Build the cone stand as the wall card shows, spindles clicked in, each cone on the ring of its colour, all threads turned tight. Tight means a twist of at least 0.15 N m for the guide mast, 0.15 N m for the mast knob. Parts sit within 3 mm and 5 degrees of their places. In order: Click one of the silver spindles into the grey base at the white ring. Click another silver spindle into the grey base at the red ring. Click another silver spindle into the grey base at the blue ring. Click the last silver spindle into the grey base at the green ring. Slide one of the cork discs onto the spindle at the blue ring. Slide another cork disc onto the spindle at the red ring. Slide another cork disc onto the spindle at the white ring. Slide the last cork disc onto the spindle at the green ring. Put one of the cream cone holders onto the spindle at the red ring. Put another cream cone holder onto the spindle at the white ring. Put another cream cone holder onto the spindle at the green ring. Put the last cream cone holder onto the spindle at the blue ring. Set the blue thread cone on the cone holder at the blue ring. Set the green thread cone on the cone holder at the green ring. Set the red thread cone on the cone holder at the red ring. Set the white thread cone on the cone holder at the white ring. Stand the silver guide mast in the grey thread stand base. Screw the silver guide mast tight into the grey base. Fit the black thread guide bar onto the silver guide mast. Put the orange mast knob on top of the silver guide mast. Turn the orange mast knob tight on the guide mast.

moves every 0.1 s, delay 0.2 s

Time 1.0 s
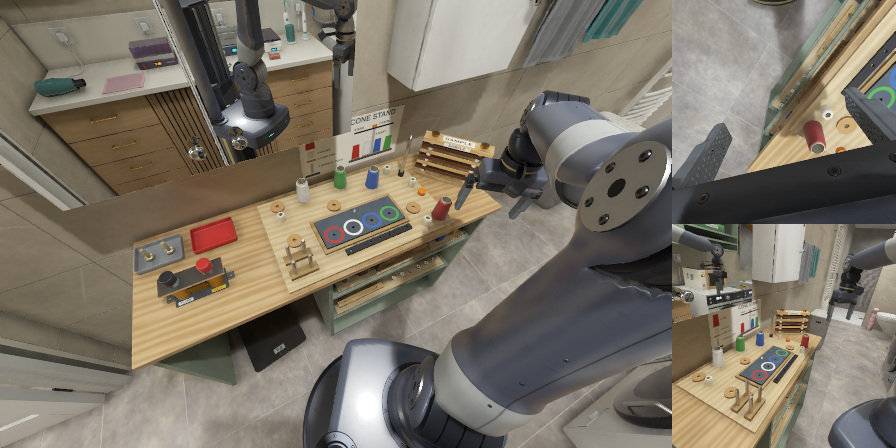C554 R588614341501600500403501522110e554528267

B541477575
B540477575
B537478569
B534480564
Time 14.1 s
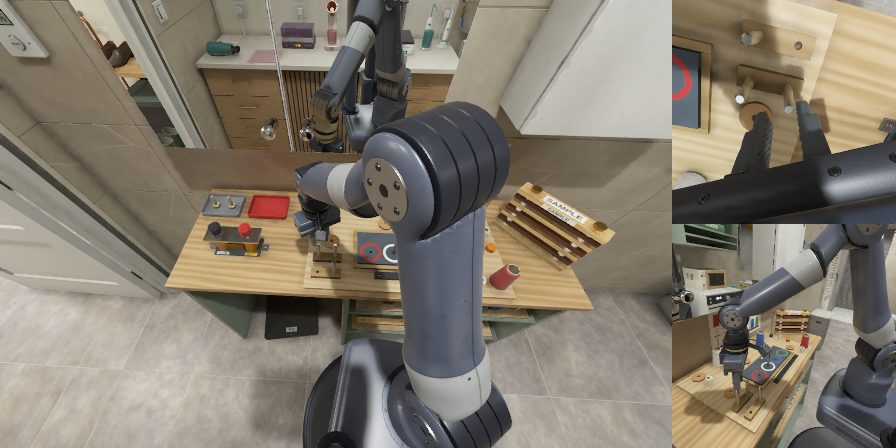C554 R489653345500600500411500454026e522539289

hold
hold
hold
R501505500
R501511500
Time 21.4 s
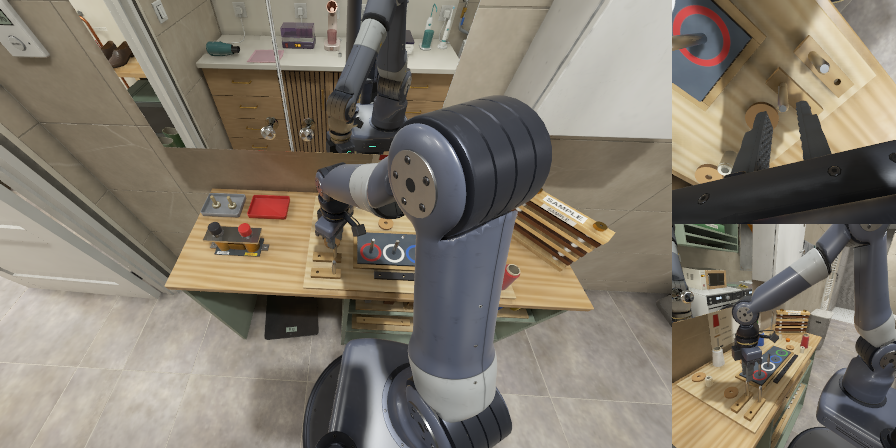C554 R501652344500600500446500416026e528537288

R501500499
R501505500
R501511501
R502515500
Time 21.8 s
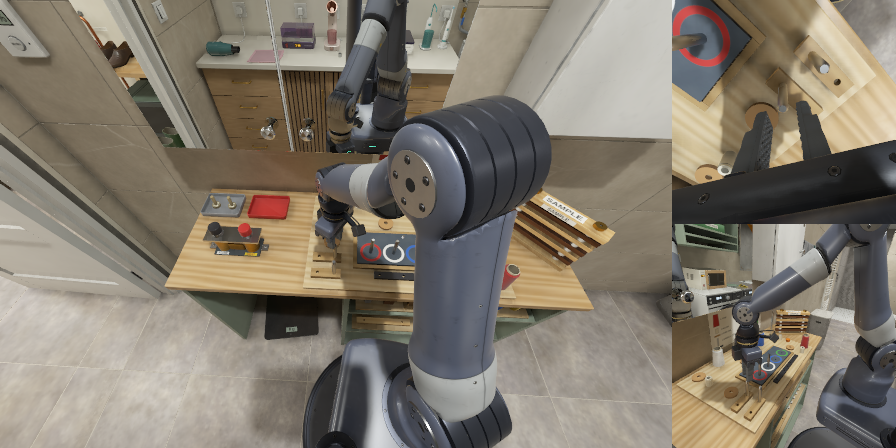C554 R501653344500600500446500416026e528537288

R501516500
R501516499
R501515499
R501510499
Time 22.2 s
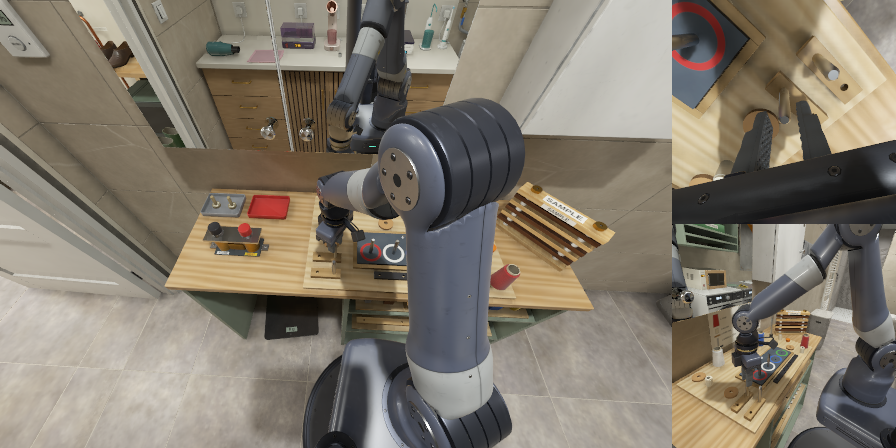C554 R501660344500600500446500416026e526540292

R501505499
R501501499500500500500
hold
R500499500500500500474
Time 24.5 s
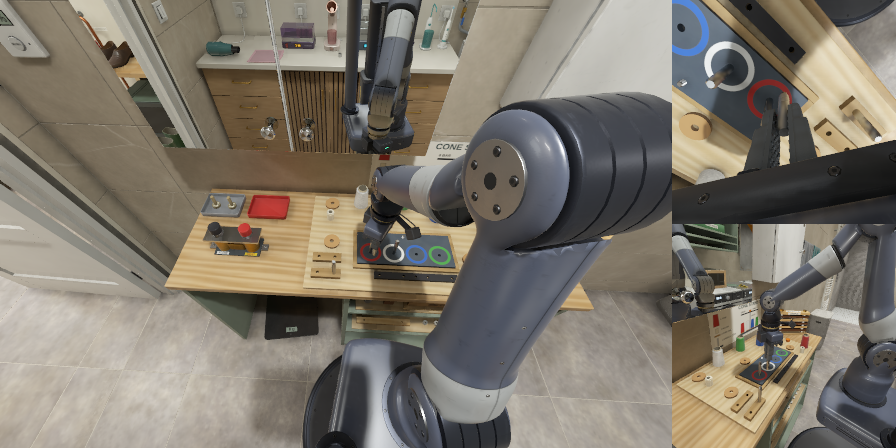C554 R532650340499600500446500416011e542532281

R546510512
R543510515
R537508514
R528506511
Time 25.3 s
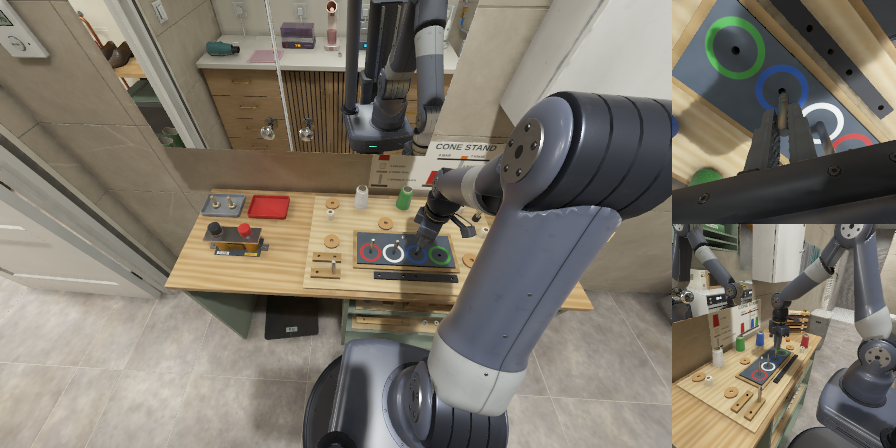C554 R565657347500600500446500416011e554536290

hold
hold
R500503500
R501508500
R501509500
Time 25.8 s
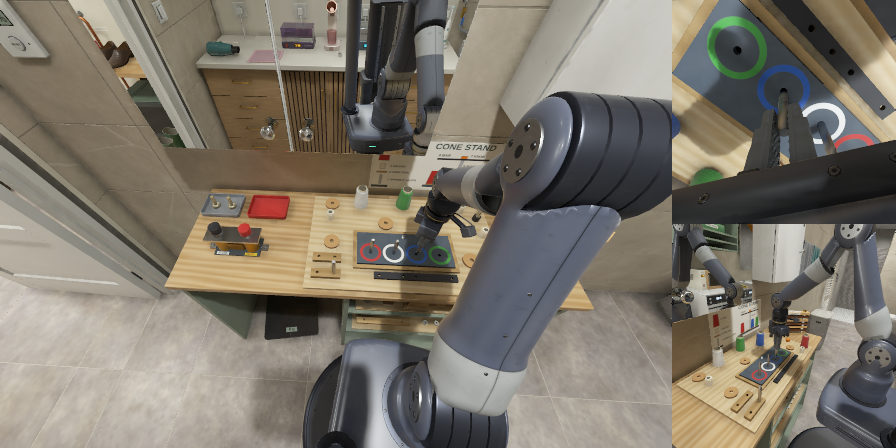C554 R565657347500600500446500416011e554536291

R500507499
R500504499
R500502499
hold
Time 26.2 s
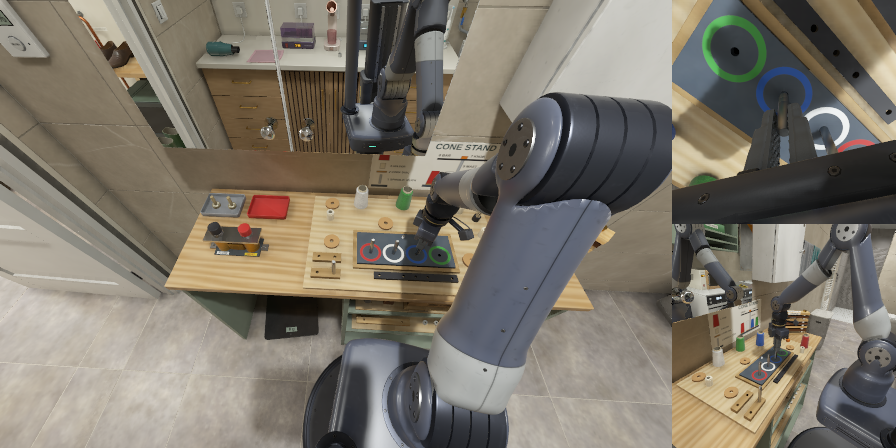C554 R565661347500600500446500416011e555538293

hold
hold
R501505499
R501510499
R500513499
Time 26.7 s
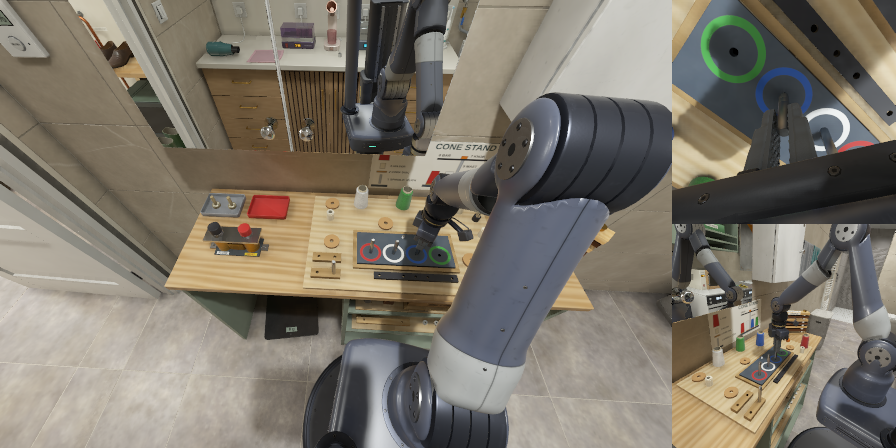C554 R565662347500600500446500416011e555538294

R501515499
R501516499
R501515499
R501508499
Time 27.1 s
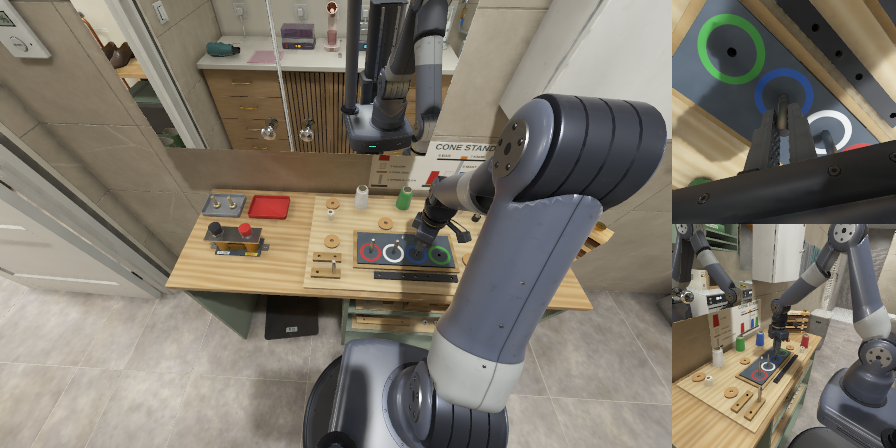C554 R565663348500600500446500416011e556539296

R501501499499500500511
R501499499
hold
hold
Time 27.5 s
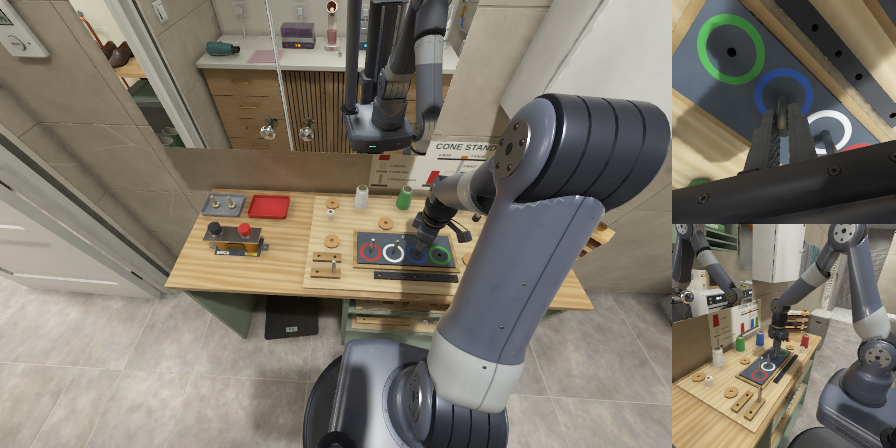C554 R565663347500600500446500416015e555539295

hold
hold
R499486500
R496474501501500500500
R486471501
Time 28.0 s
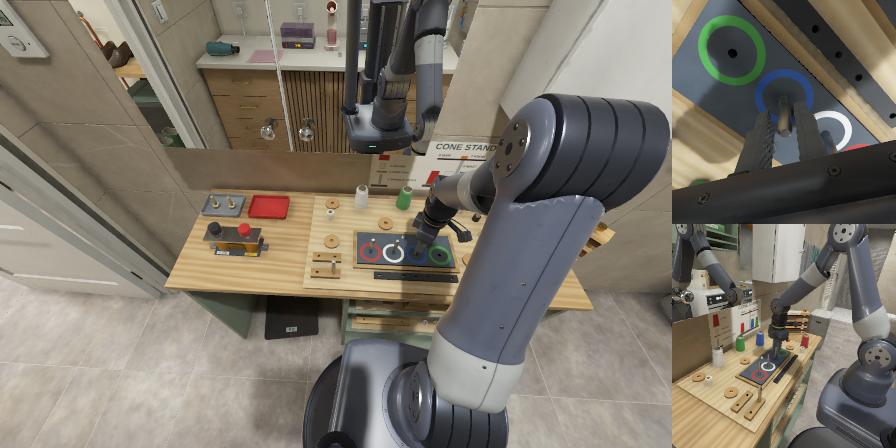C554 R565661347500600499446499416022e555538293

R474476501
R463485496
R455494490500500500504
R453499485
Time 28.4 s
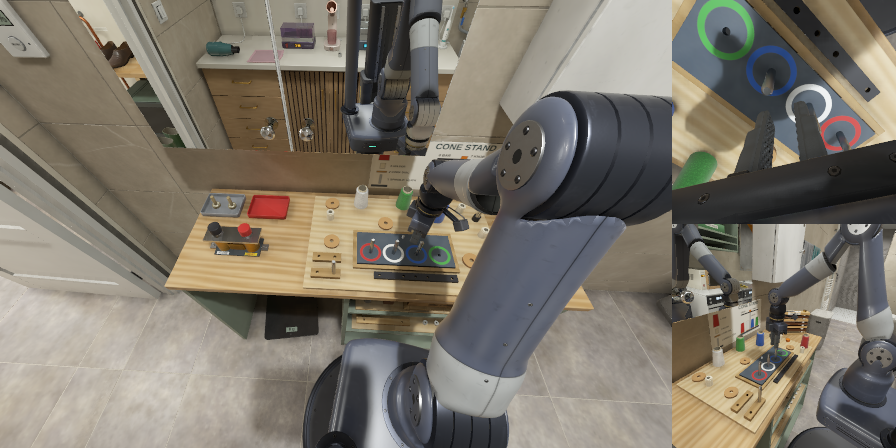C554 R554651347500600500446500416022e549534286

R454501483500498501500
R453500482499494501500
R454498484499490501500
R453498486500490501500
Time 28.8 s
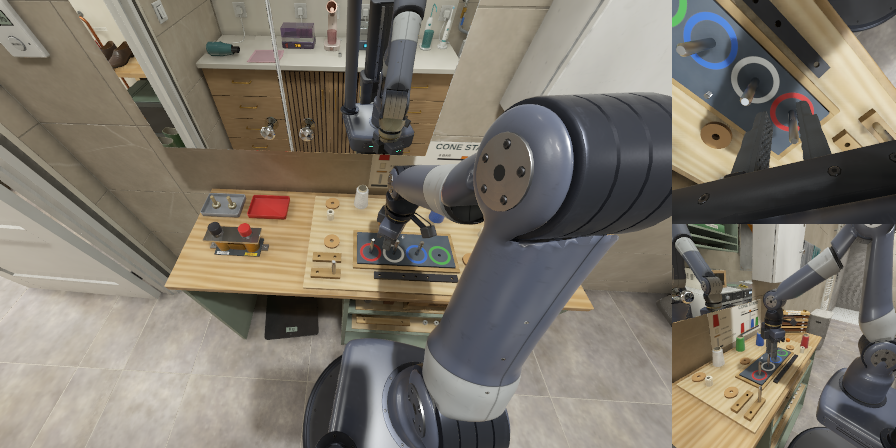C554 R536651341500600500448501415026e544532282

R453500487500491501500
R453502487500494500500
R455504488
R463505489
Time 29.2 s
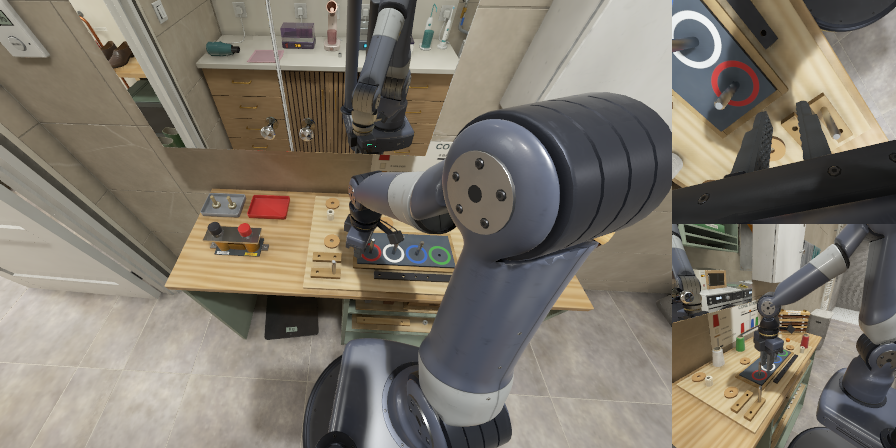C554 R513650334501600500461500408026e534532279

R472505491
R485503495
hold
hold
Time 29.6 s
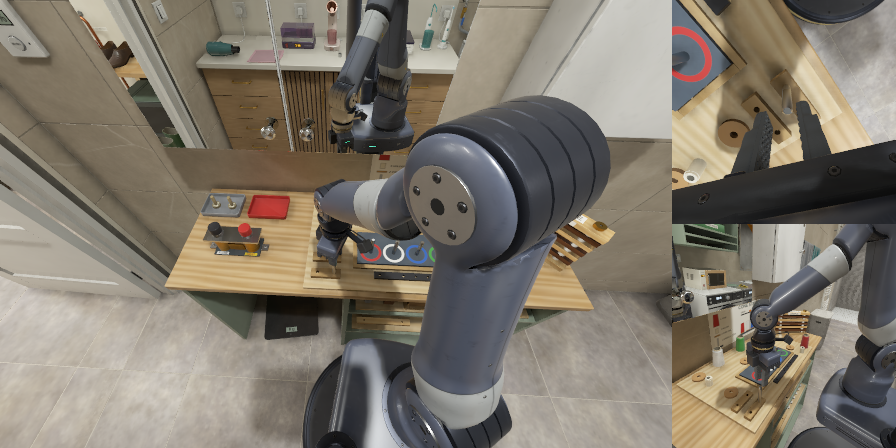C554 R501652331501600500461500408026e530533279

R501499500
hold
hold
R501500500
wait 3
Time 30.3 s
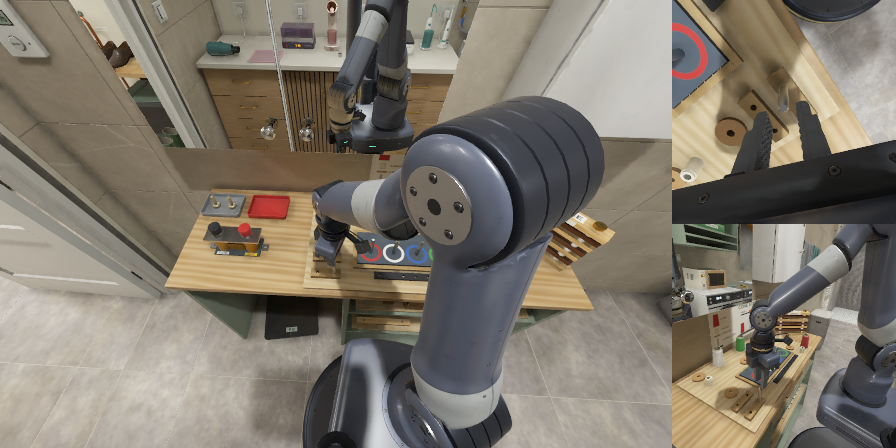C554 R500653331500600500461500408026e529533280

R501505500
R501511500
R501515500
R501516500
R501516499
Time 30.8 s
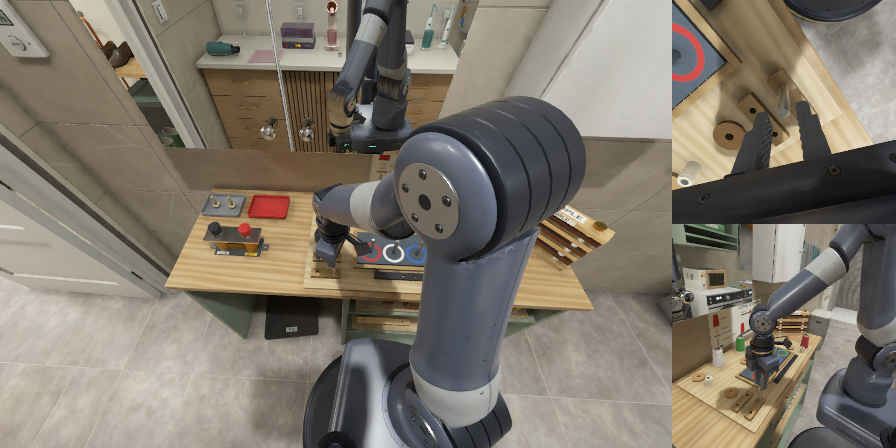C554 R500657331500600500461500408026e527534282

R501514499
R501510499
R501506500
R501502500
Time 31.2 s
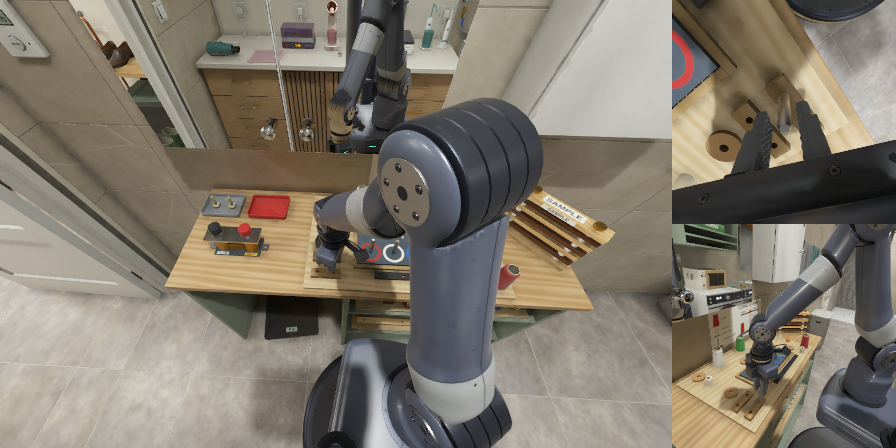C554 R500663331500600500461500408026e526536286

hold
R501499499500500501474
hold
R501499499500500500500
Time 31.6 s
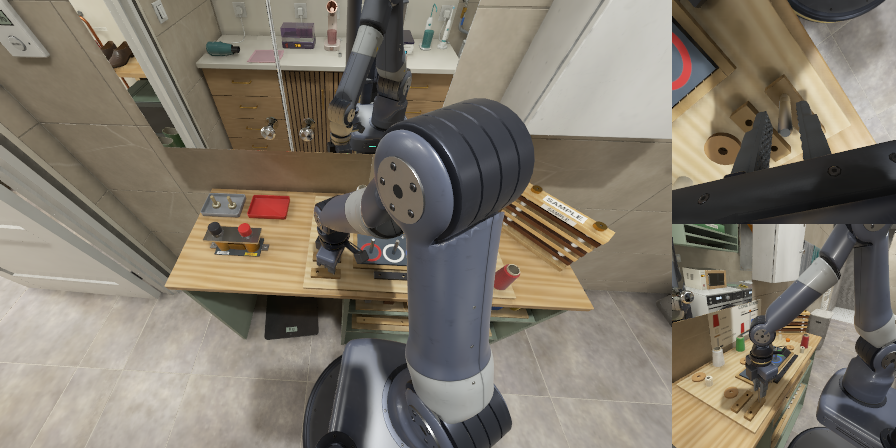C554 R500664331500600500461500408026e525537287

hold
hold
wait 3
R501480500
R504462500
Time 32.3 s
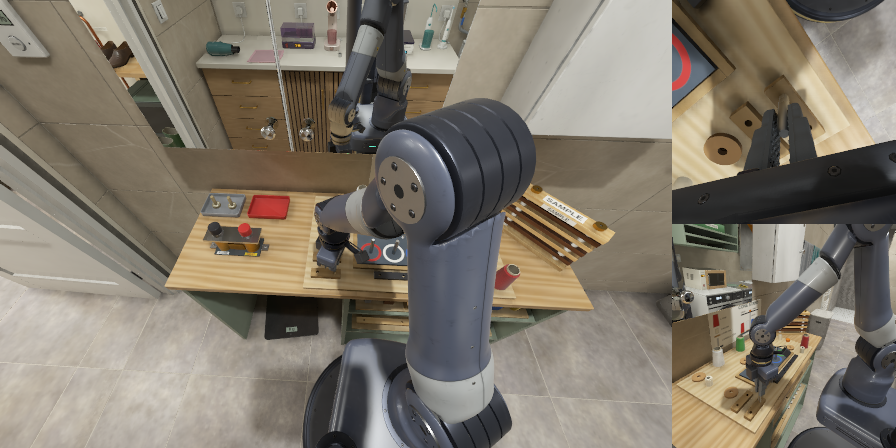C554 R500664331500600500461500408011e525537287

R517467500
R533485501
R545496504
R550501508
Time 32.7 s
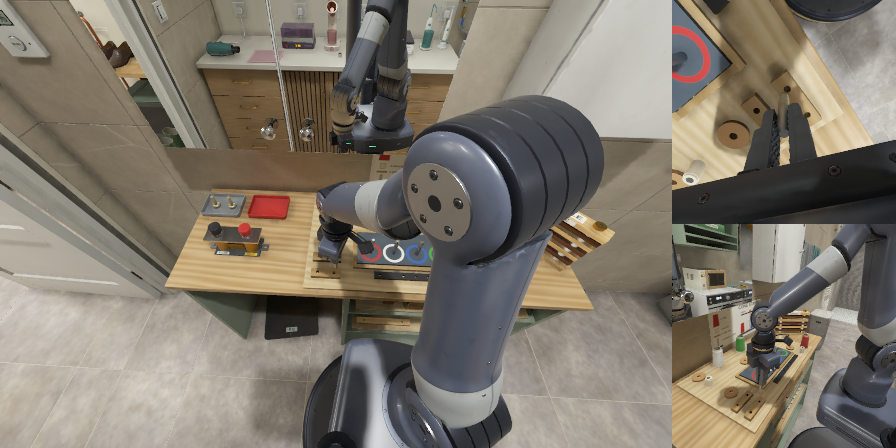C554 R503653331500600500461500408011e530533280

R553503510
R553503510
R553502508
R553502506
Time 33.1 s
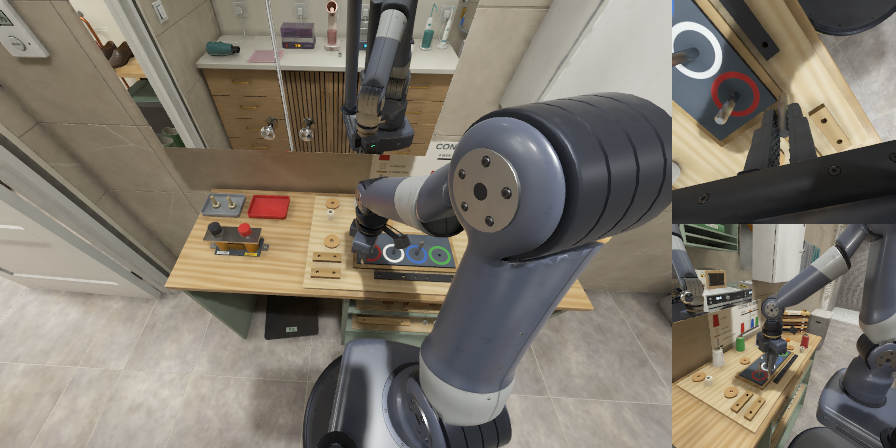C554 R527653335499600500461499408011e541531280

R554500504
R554499503
R554500505
R554503508
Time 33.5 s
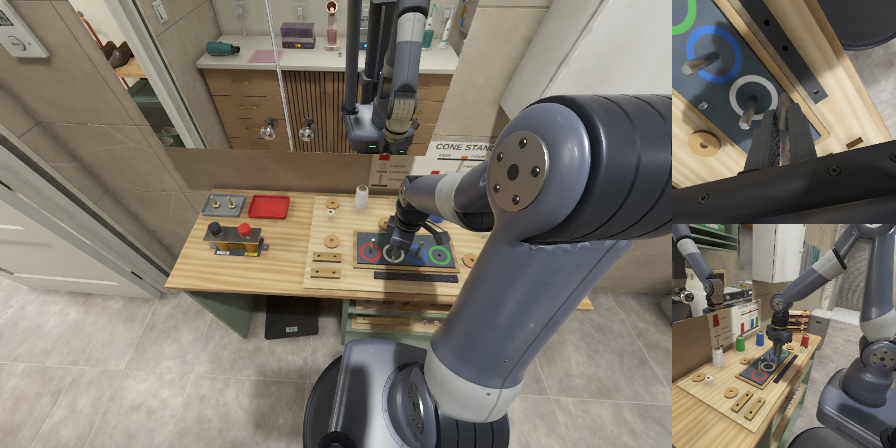C554 R550653337499600500461499408011e549532281

R552506511
R549507515
R541508516
R530507513
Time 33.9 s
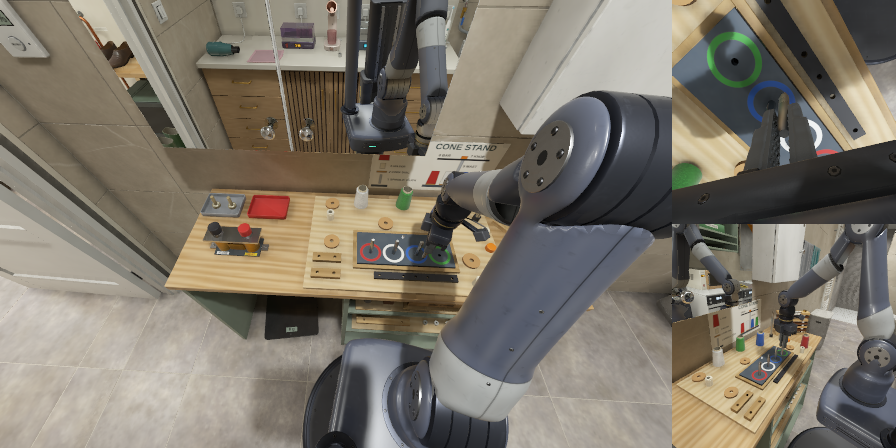C554 R573655341499600500461499408011e558535287

R516504507
R505501502
hold
hold
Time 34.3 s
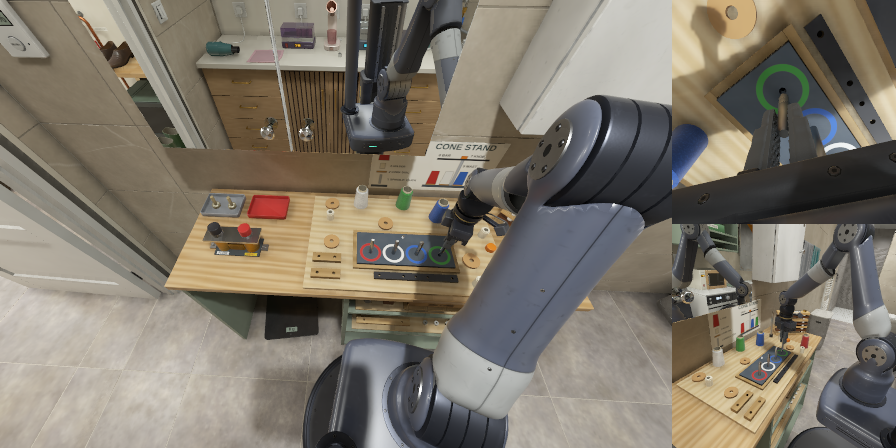C554 R583657346500600499461499408011e562538291

hold
hold
R499499499
hold
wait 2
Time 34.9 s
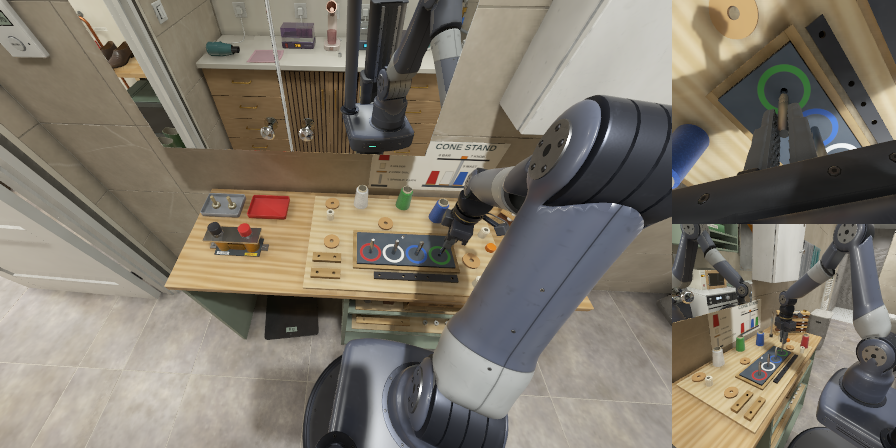C554 R583657346500600500461500408011e562538291

R500504499
R500508499
R500509499
R500507499
R500504500
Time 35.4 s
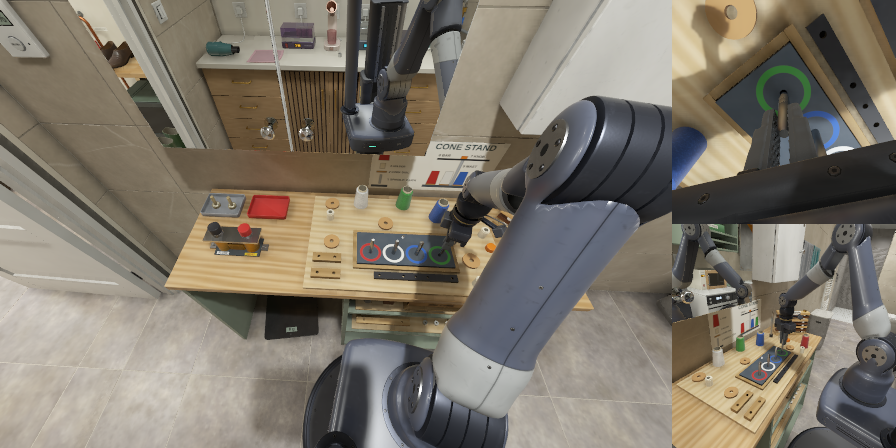C554 R583660346500600500461500408011e563539293

R500502500
hold
hold
hold
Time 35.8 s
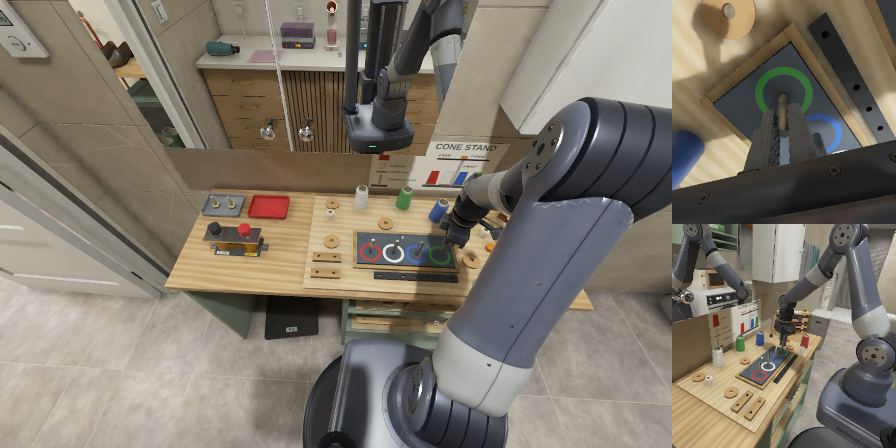C554 R583662346500600500461500408011e563540294

R501504499
R501509498
R500513499
R500515499
R500516499500500500500
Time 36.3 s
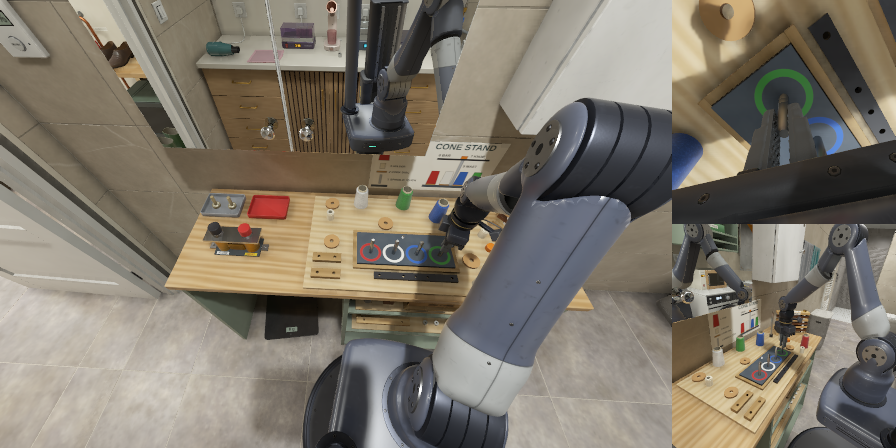C554 R583663346500600500461500408011e564540295

R500512499
R500502499
R500496499500500500511
R500494499
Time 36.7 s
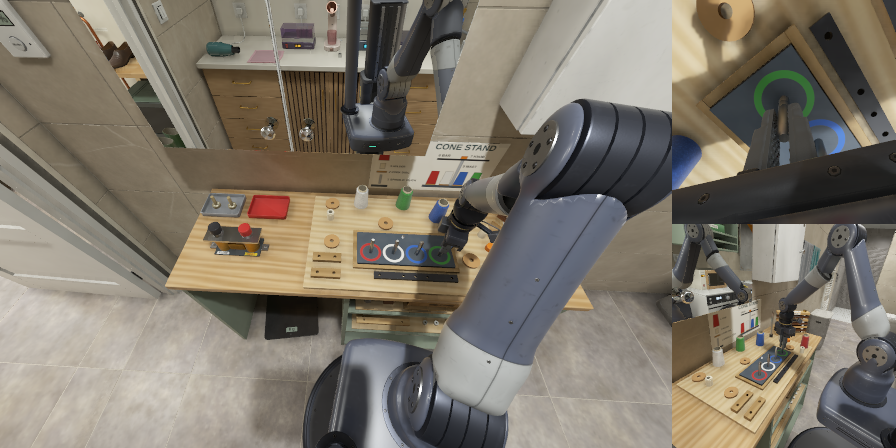C554 R583665346500600500461500408011e564541296

hold
hold
hold
hold
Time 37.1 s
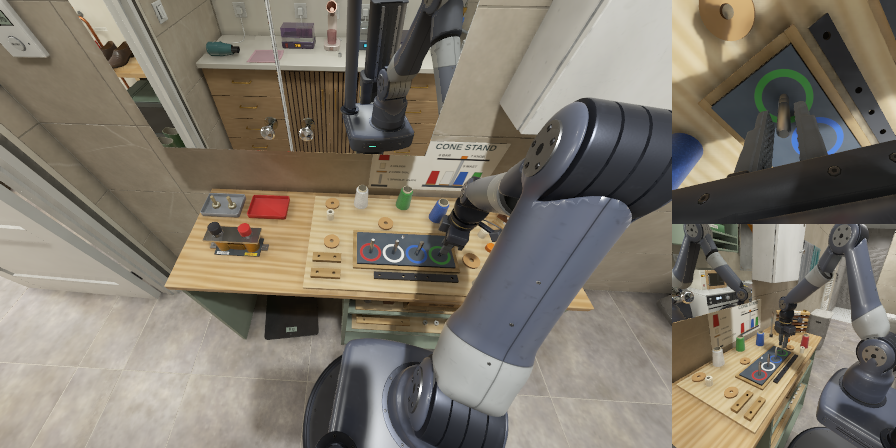C554 R583663346500600500461500408022e564540294

R503492499
R509485497500500500540
R525490494500500500540
R541501491500500500539
R546515494
R541525498
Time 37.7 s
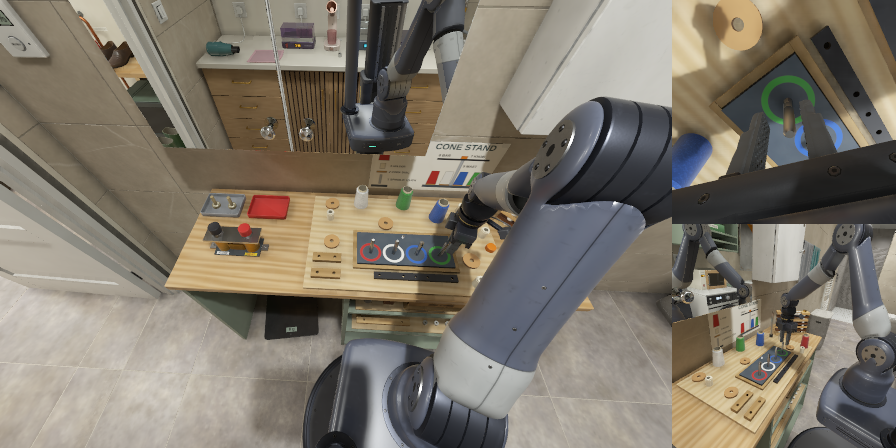C554 R591660344500600500461500408041e568540292

R530527499
R520523496
R510513496
hold
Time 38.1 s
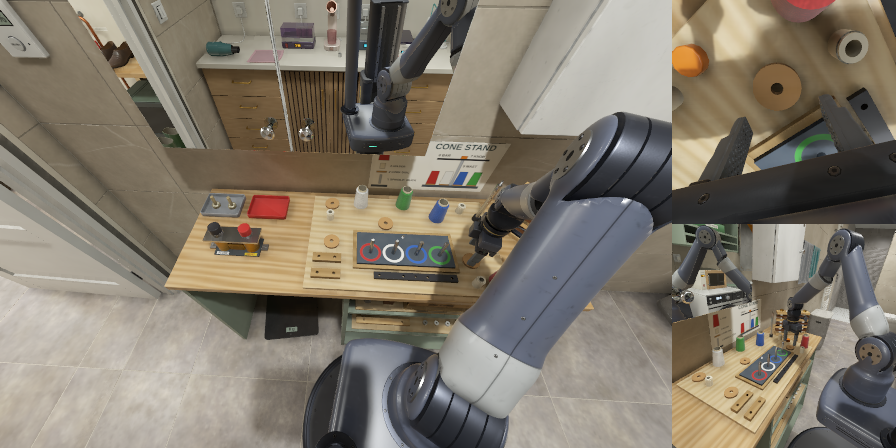C554 R605668343499600500461500408066e576546297

hold
hold
R500508500
R500515500
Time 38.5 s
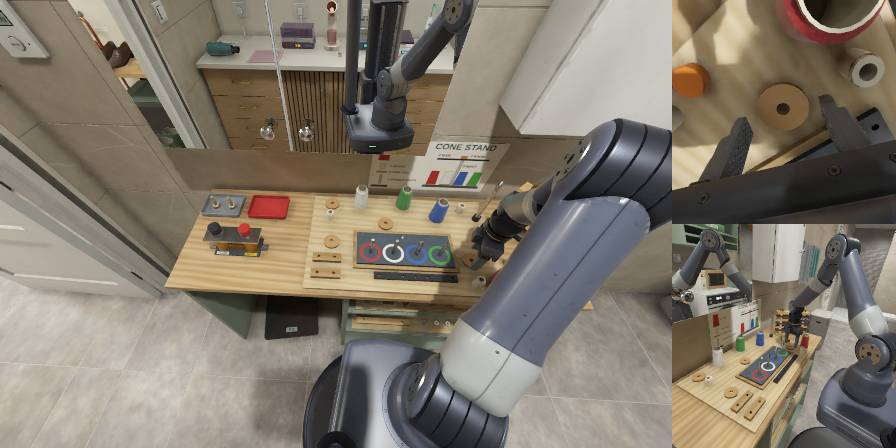C554 R608672342500600500461500408066e579548298

R500513500
R500506500
hold
hold
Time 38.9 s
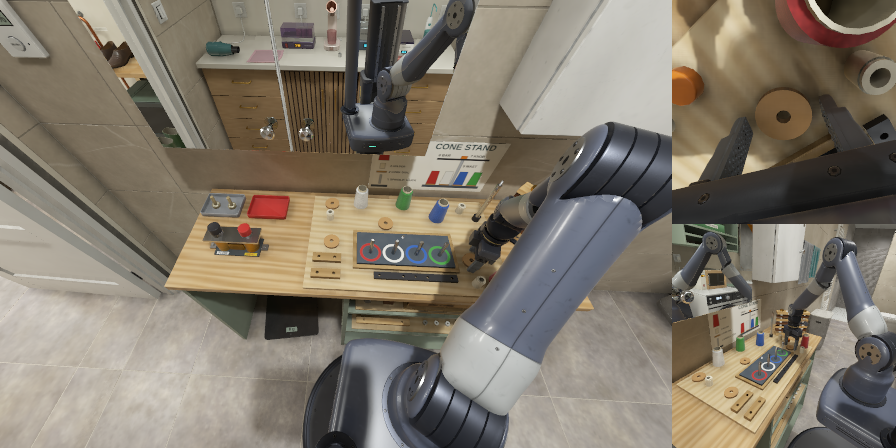C554 R608676343500600500461500408066e580550300

R500499499500500500476
hold
hold
hold
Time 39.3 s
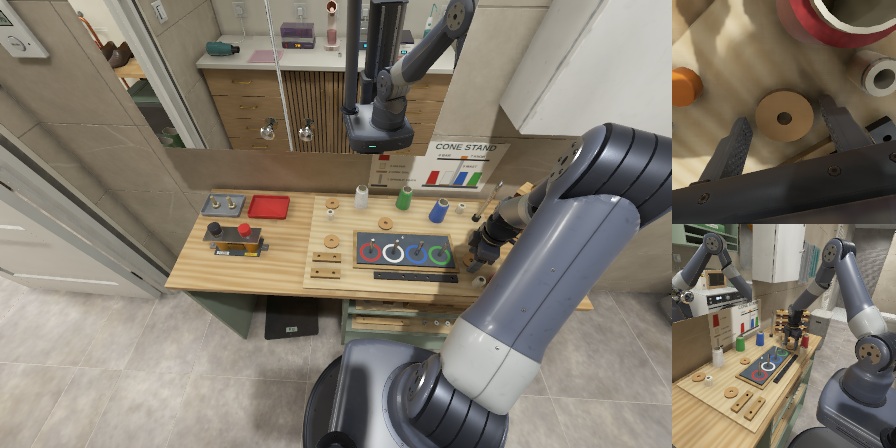C554 R608677343500600500461500408064e580550301

hold
hold
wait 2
R497487500
R492472500
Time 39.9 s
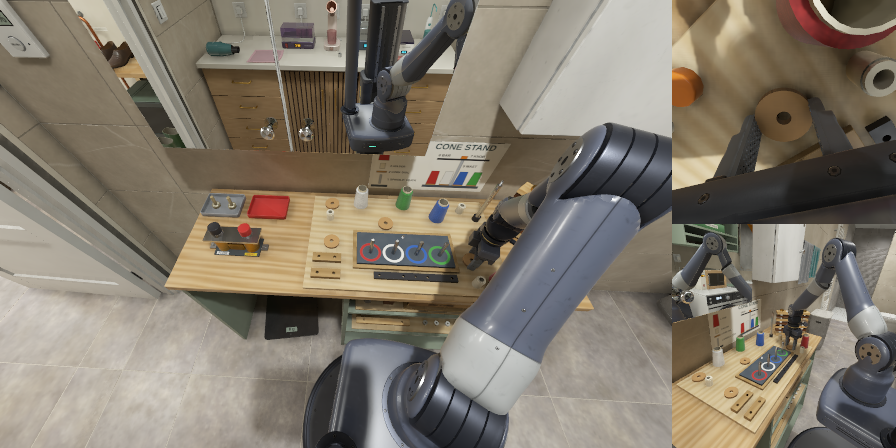C554 R608677343500600500461500408047e580550301

R484462501
R477459502
R470460503
R465465503
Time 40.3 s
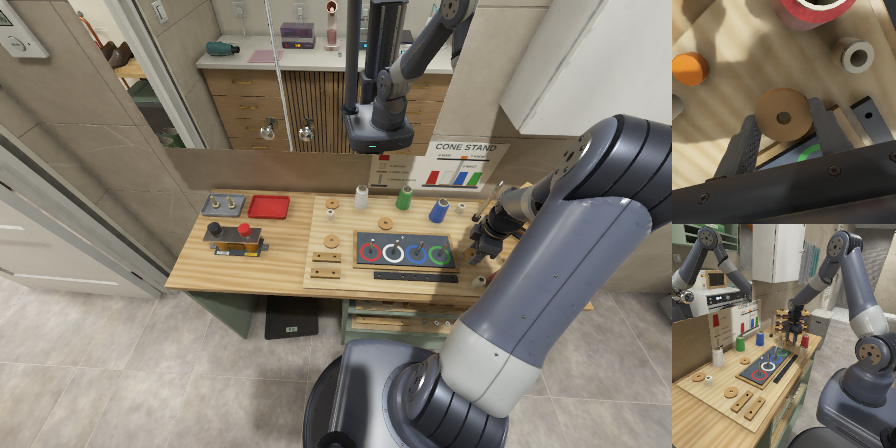C554 R603665343500600500461500408047e572542293

R459475503
R453486502
R451495503
R452502504
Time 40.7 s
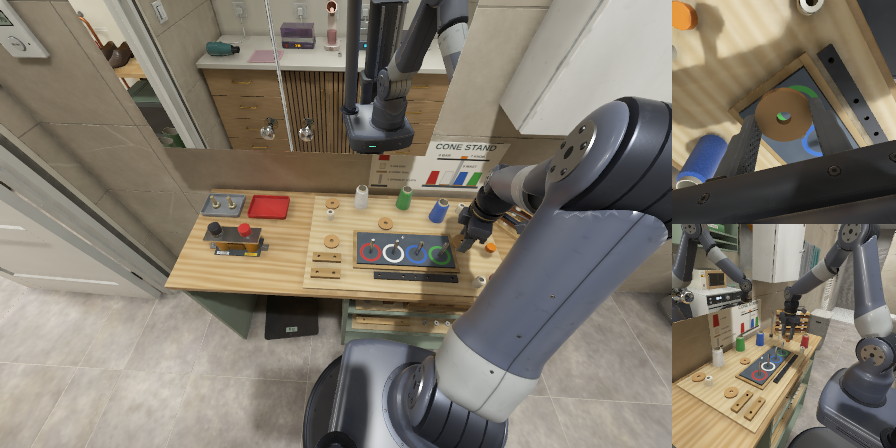C554 R589652344501600500461500408047e564536288

R460505505
R470504504
R484502502
R495501500
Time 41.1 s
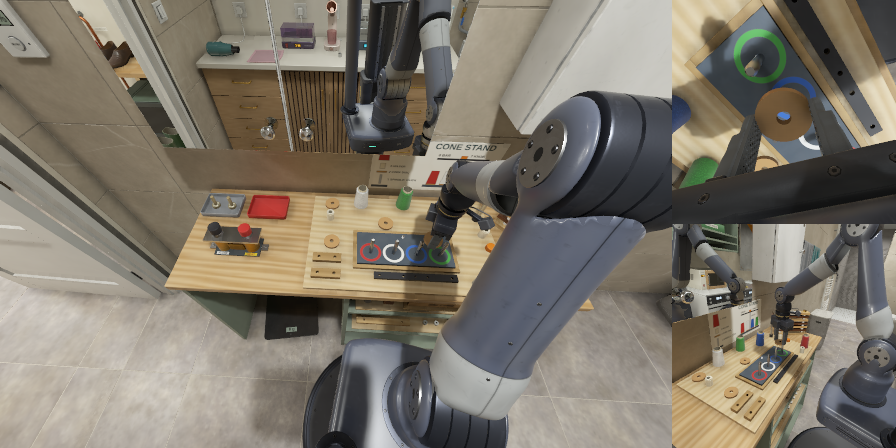C554 R569652346501600500461500408047e555535287

hold
hold
hold
hold
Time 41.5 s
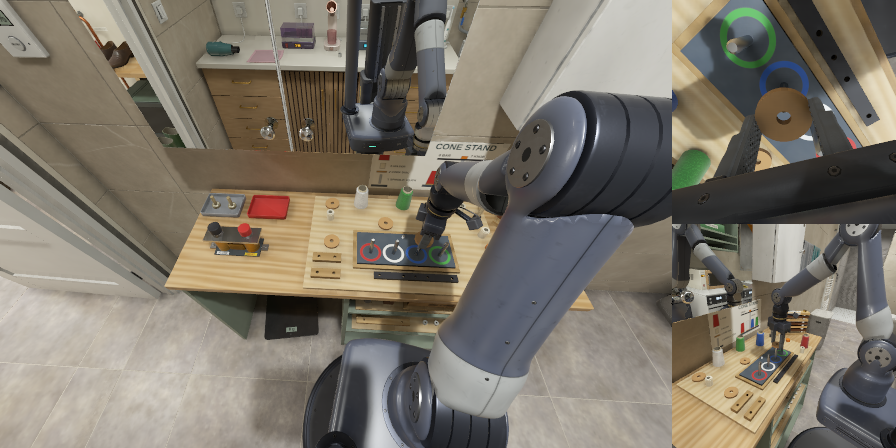C554 R565653347500600500461500408047e554535287

hold
hold
R501499499
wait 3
R500504500
R499507500
R499508499
R500508499
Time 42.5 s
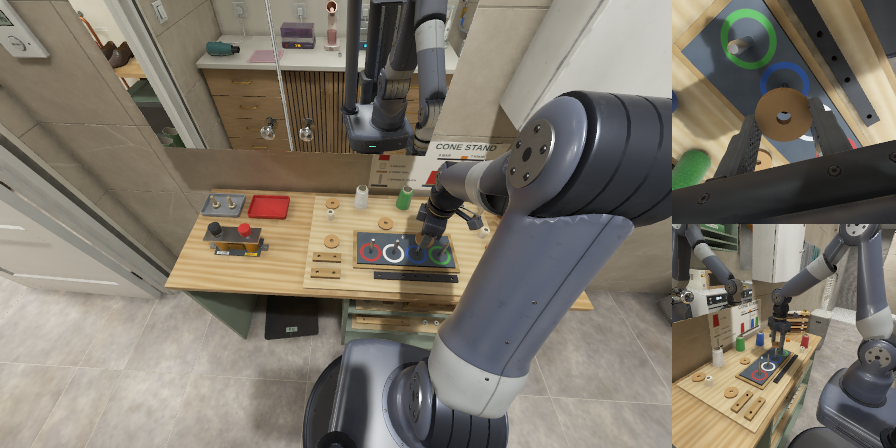C554 R565654347500600500461500408047e554535289

R501511499
R501515500
R500520500
R500525499
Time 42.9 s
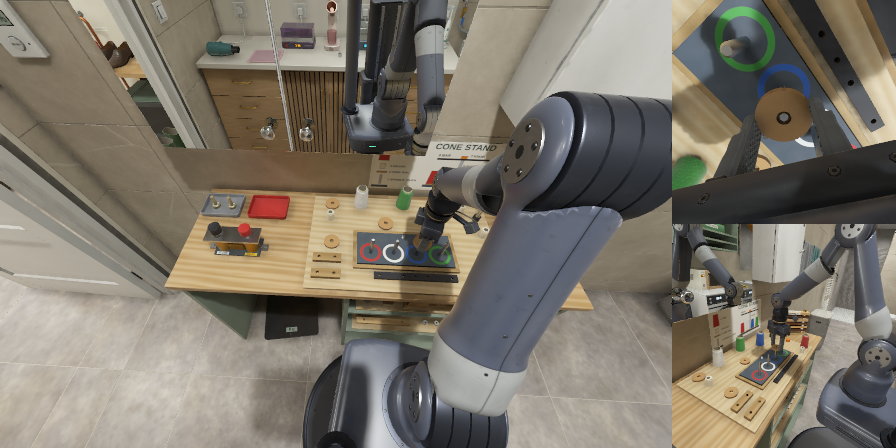C554 R565658347500600500461500408047e555537292

R500527499
R500526499
R500518499
R500508499
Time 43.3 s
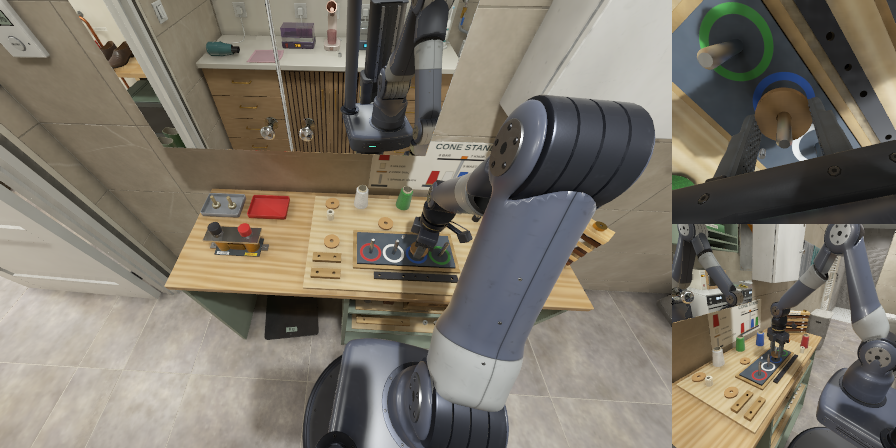C554 R565668347500600500461500408047e556541298

hold
hold
R501500499500500500515
hold
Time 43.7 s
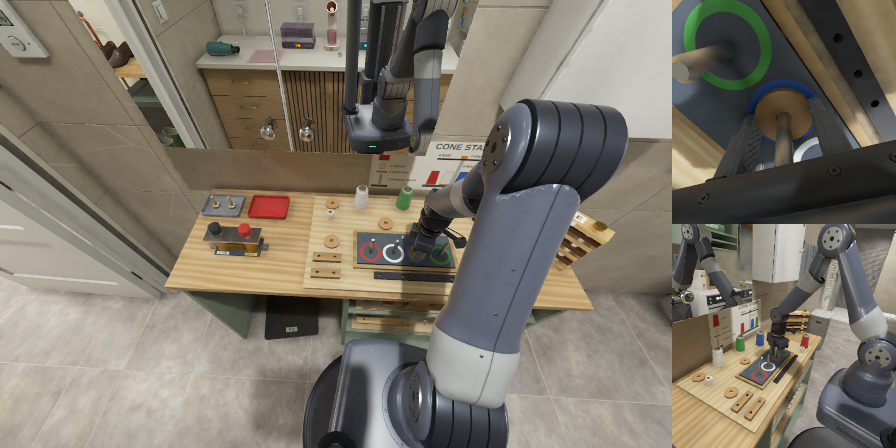C554 R565673347500600500461500408047e556543302

hold
hold
hold
hold
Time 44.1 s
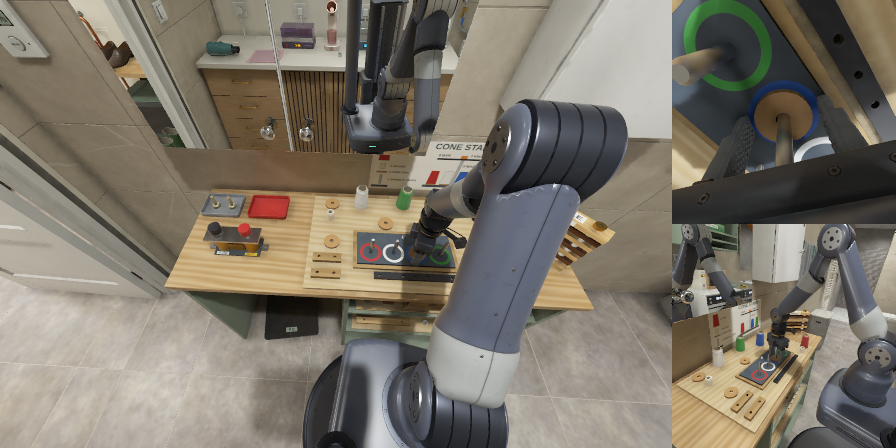C554 R565673347500600500461500408062e557543302

R497489500
R493478500499499499500
R482472502498495495500
R470471505496490490500
R463472509496486486500
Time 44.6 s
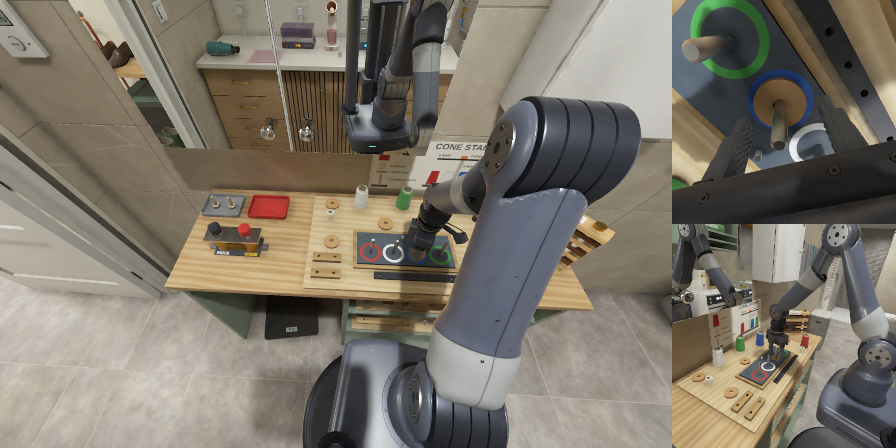C554 R561665347503600499464500407062e552540297

R463476513496483484504
R465484521497481483500
R469494528498480483500
R471504533499479484500
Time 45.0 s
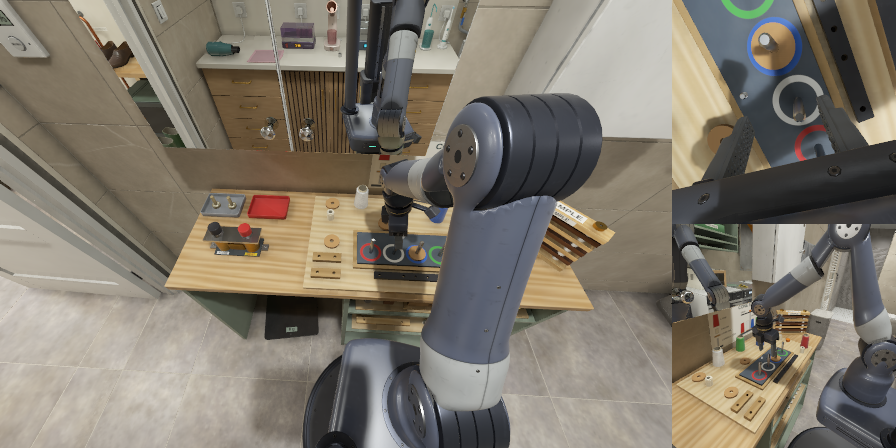C554 R545655354527596497488500401066e539539296

R472511535501478485500
R471515536502477486500
R470516536503477489500
R468516536502477494500
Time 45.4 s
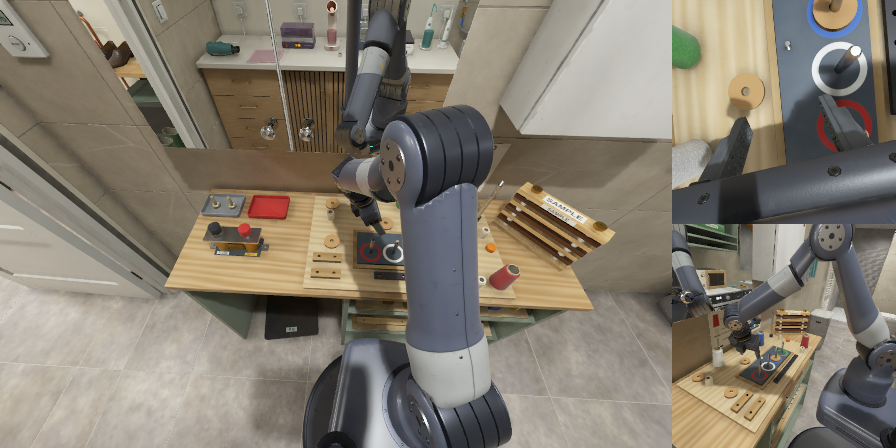C554 R534658367547588508517500401066e529546303

R466515536501477499500
R466514537501478501500
R466512537501480501500
R466511537501482501500
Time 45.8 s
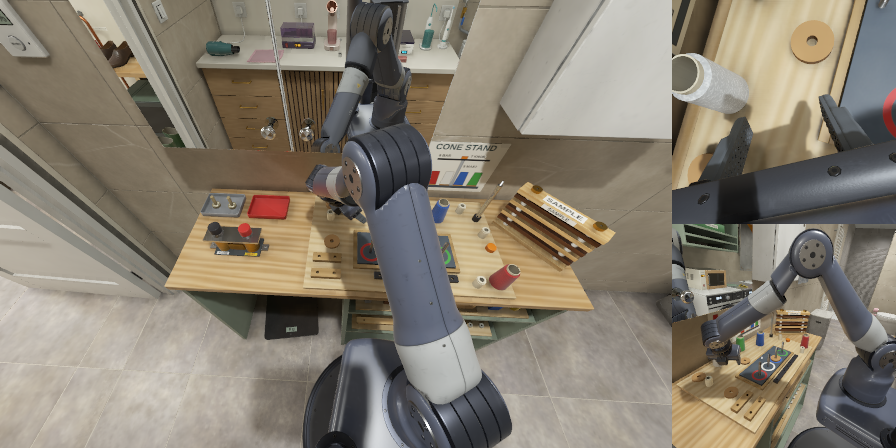C554 R519665383548584526549499413066e518557311

R467510535500484501500
R472507530500488501500
R479504523501492500500
R490502512
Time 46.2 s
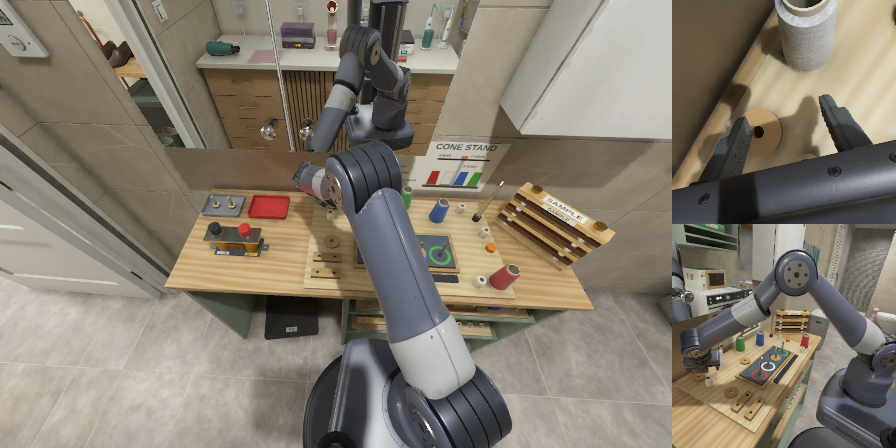C554 R503670400539584538571499429066e511570318

R498500503
R501499500500500501500
hold
R501499499
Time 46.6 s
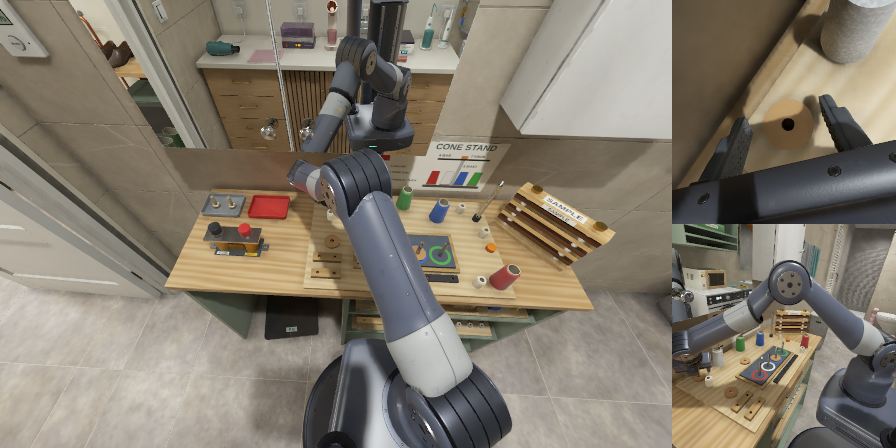C554 R500671403538584539573500432066e510572319

hold
hold
hold
R501498499
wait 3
